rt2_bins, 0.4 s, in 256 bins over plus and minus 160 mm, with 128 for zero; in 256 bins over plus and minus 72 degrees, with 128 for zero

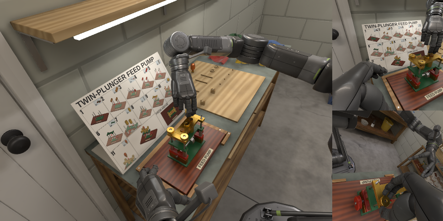R 528 -140 165, 0 0 -100, -42 91 0, 23, tips 15 28 124, 24 67 125, 7 65 125, -10 40 66, -22 39 59. L 519 139 152, -13 -60 -79, -89 43 -18, 96, tips 15 12 123, 21 -106 124, 4 -106 125, -13 -107 122, -28 -104 102. Base. Camera 426 362 610, 26 -71 -65, -96 -28 -8

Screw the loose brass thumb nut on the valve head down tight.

0 128 128 128 128 128 77 244 129 134 127 128 126 128 128 125 127 128 128 127 128 128 128 128 128 128 128 128 128 0 128 128 128 128 128 128 128 128 128 128 128 128 128 128 128 128 128 128
